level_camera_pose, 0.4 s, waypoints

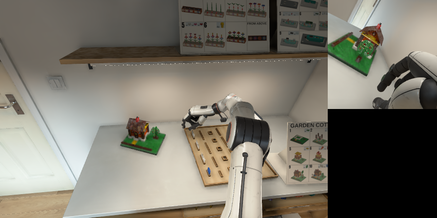R 170 623 739, -26 96 5, -90 -26 36, 0, tips 27 68 172, 30 108 178, 8 43 132, -13 47 96, -28 49 86. Base. Camera 705, 0 54 84, 100 0 0
R542656435474596505410474536000t500500500i500500500m500500500r500500500l500500500 B500500500

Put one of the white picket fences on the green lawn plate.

R552659437472596502408472527000t497499500m500498493l501500500
